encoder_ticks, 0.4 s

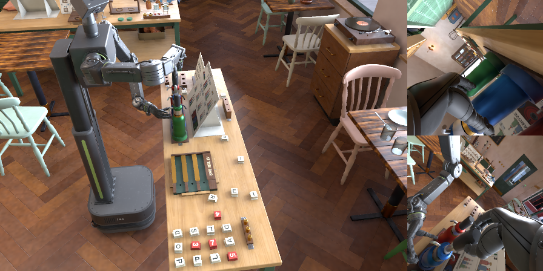R joints 103 33 -106 108 114 -44 -27, 439 7 368, 0 0 -100, -2 100 0, 25, tips 12 19 104, 20 57 105, 5 56 105, -9 36 47, -18 35 43. L joints 19 31 -91 92 -94 -51 36, 388 3 110, 100 1 0, -1 100 0, 79, tips 13 8 104, 17 -82 106, 3 -86 105, -11 -86 102, -23 -84 88. Torso joints 863. Base. Camera 412 -1575 1312, 9 74 -66, 99 -12 -1
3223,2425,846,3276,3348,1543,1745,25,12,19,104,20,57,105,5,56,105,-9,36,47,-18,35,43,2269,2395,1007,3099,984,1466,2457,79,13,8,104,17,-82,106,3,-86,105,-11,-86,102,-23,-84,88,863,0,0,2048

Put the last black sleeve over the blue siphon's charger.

3224,2426,846,3277,3347,1543,1746,10,13,38,99,18,47,103,5,48,102,-9,36,47,-18,34,43,2315,2373,1030,3045,999,1506,2500,80,13,7,104,18,-86,105,3,-86,105,-10,-87,102,-24,-86,87,863,0,0,2048
